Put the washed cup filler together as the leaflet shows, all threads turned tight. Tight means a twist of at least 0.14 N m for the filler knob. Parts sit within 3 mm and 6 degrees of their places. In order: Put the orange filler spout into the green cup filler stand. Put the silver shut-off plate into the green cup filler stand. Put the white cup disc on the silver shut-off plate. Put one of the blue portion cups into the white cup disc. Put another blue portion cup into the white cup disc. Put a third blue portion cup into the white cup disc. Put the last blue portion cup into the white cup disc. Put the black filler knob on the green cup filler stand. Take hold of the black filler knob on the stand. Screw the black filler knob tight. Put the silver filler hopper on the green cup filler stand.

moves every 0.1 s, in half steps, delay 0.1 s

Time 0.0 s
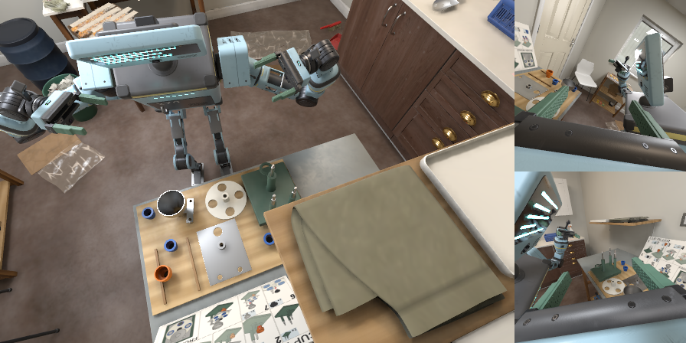C562 R388634368599507489490486402110e282684397 L502636401412507453454468583110e552703458

hold
R500494500 L500496500
R500484503e505490496 L500484503e501482507
R500468503e507480496 L500468503e501466510
R500456503e509466495 L500456503e502452512
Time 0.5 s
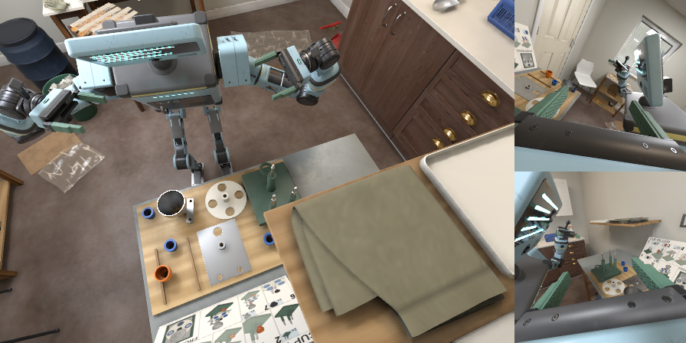C562 R388631368599507489490486402110e283683396 L502634402412507454454468583110e553702458

R500446500e511460491 L500446500e506442510
R500444500500500500500e512458490 L500444500500500500500e506440510
R500450500e509460495 L500450500e502446509
R500454500e504460499 L500454500e501452507
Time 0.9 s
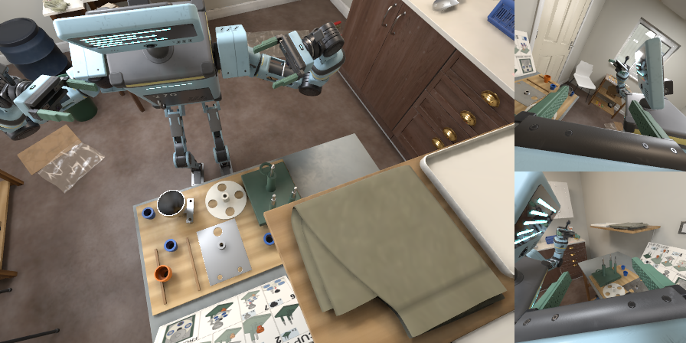C562 R387620368599507489490486402110e285675394 L502622402412507454454468583110e554690461

R500456500e504460499 L500456500e499454506
R500458500e504462502 L500458500e499456506
R499458498e504462502 L500458500e499456506
R499460498e504464502 L499460498e499458506
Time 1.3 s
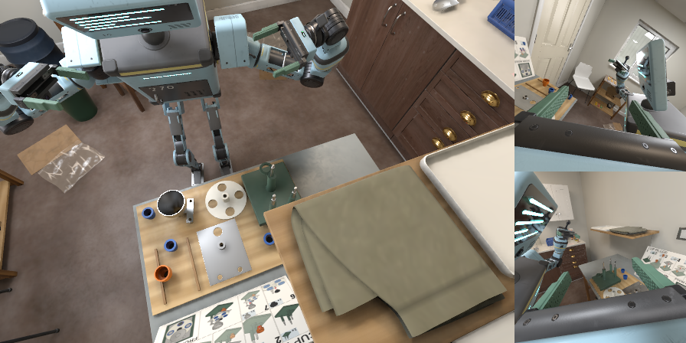C562 R387610368599507489490486402110e286666394 L502613402412507454454468583110e554679462

R500470497e502470506 L500470497e497466505
R502486496e501482507 L502484496e495480507
Re501496504
hold
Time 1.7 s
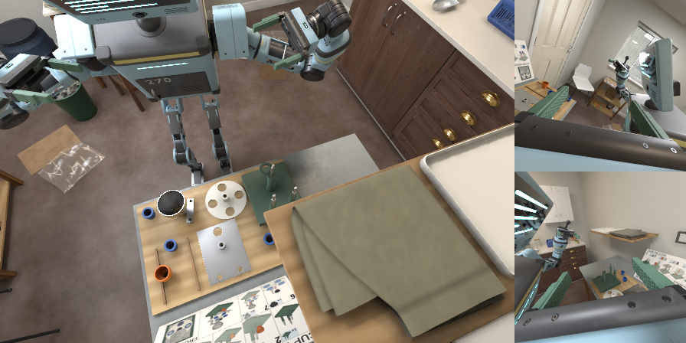C562 R388605368599507489490486402110e287660395 L502608401412507454454468583110e553672463

R500500500 L500500500
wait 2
B500501500
B501504500
B502509500
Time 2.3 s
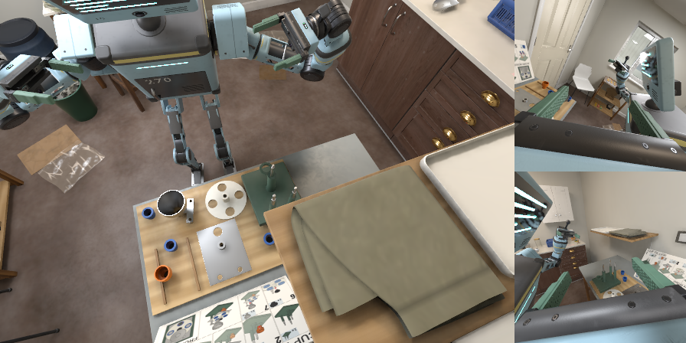C562 R388605368599507489490486402110e287660395 L502608401412507453454468583110e553672463

B504513500
B505518500
B506522500
B506525500
